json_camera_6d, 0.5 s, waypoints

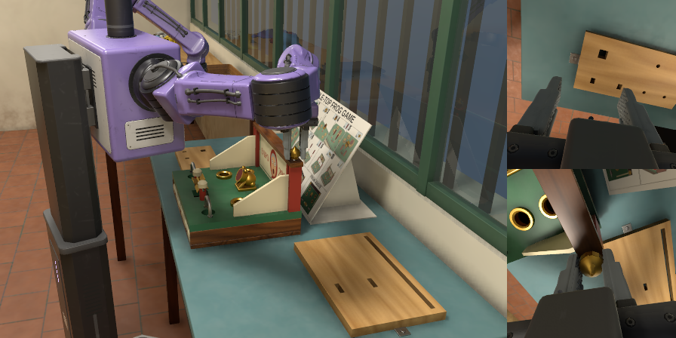R 99 -38 1224, 0 92 38, 100 -3 7, 27. L -191 -212 1764, 0 92 38, 32 36 -87, 69. Base. Camera 653, 0 -92 -38
{"right": {"position": [0.099, -0.038, 1.224], "rotation": [-0.076, -0.382, 0.921, 0.997, -0.028, 0.071], "gripper": 0.027}, "left": {"position": [-0.191, -0.212, 1.764], "rotation": [0.946, -0.122, 0.300, 0.324, 0.362, -0.874], "gripper": 0.069}, "base": [0.000, 0.000, 0.000]}

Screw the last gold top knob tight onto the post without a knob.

{"right": {"position": [0.096, -0.039, 1.226], "rotation": [0.889, -0.172, 0.424, 0.458, 0.346, -0.819], "gripper": 0.024}, "left": {"position": [-0.191, -0.211, 1.764], "rotation": [0.949, -0.121, 0.291, 0.315, 0.362, -0.877], "gripper": 0.069}, "base": [0.000, 0.000, 0.000]}
